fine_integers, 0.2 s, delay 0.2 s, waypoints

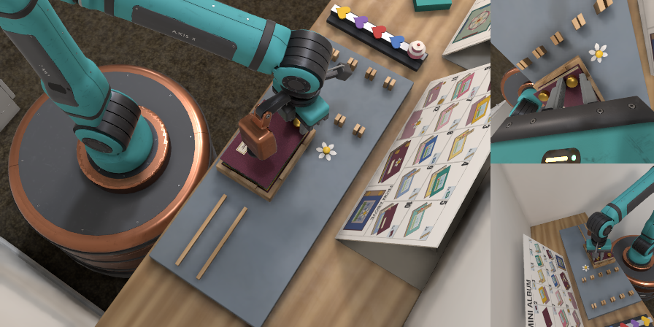R 550 -58 96, 0 0 -100, 73 -69 0, 28. Base. Camera 584 -568 1140, -11 36 -93, 98 17 -5
54972,-5849,9551,-28848,-12431,-23,2792,0,0,0

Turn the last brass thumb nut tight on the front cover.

54958,-5822,9573,-19422,-24708,-35,2791,28,33,0
